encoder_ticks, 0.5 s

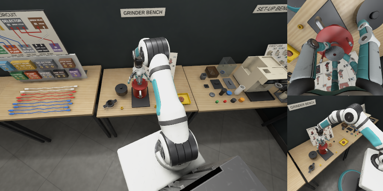R joints 10 55 78 0 48 10, 689 -108 214, 0 0 -100, 94 -34 0, 49, tips 0 -33 146, 89 -29 145, 18 25 146, -20 27 147, -100 -32 140. Torso joints 831. Base. Camera 11 156 1007, 52 -24 -82, -41 -91 0
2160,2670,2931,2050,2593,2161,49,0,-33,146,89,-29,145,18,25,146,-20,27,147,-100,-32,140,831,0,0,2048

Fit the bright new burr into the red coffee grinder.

2161,2671,2933,2051,2587,2161,34,0,-21,142,90,-29,145,14,18,143,-15,17,143,-100,-32,140,831,0,0,2048
